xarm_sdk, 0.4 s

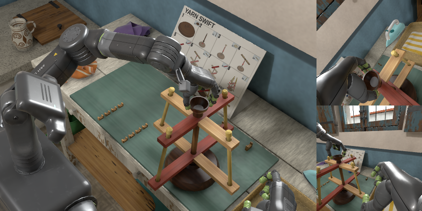R 384 -387 325, 13 70 -71, 94 14 31, 33, tips 15 13 110, 15 80 110, 7 43 74, -10 40 66, -21 39 60. L 499 -108 337, 1 0 -100, -90 44 -1, 51, tips 15 -12 124, 24 -78 125, 6 -78 125, -10 -43 56, -22 -42 51. Base. Camera -108 -576 1119, 48 50 -72, 73 -69 0
right.set_servo_cartesian([384.3, -387.0, 324.6, 156.3, -39.5, 114.0])
right.set_gripper_position(295)
right.move_thumb(15.3, 13.4, 109.5)
right.move_index(15.2, 80.2, 110.3)
right.move_middle(6.6, 43.2, 74.1)
right.move_ring(-9.8, 40.3, 66.1)
right.move_little(-21.4, 39.3, 59.9)
left.set_servo_cartesian([499.0, -108.5, 337.1, -179.7, 0.1, -116.2])
left.set_gripper_position(450)
left.move_thumb(15.0, -12.1, 124.5)
left.move_index(24.0, -77.7, 125.1)
left.move_middle(6.5, -78.2, 125.2)
left.move_ring(-10.0, -43.0, 55.9)
left.move_little(-21.8, -42.0, 50.9)
base.move(0.0, 0.0, 0.0)

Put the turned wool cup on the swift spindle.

right.set_servo_cartesian([384.3, -387.1, 324.5, 156.3, -39.5, 114.0])
right.set_gripper_position(296)
right.move_thumb(14.7, 12.6, 109.9)
right.move_index(15.9, 80.6, 110.7)
right.move_middle(6.6, 44.0, 73.4)
right.move_ring(-9.7, 39.9, 65.5)
right.move_little(-21.2, 39.4, 60.0)
left.set_servo_cartesian([498.8, -109.1, 336.1, -179.7, 0.2, -116.2])
left.set_gripper_position(489)
left.move_thumb(15.2, -9.7, 124.4)
left.move_index(24.0, -80.6, 125.3)
left.move_middle(6.5, -80.0, 125.2)
left.move_ring(-10.1, -43.2, 55.8)
left.move_little(-21.2, -41.2, 51.6)
base.move(-0.1, -0.1, 0.0)
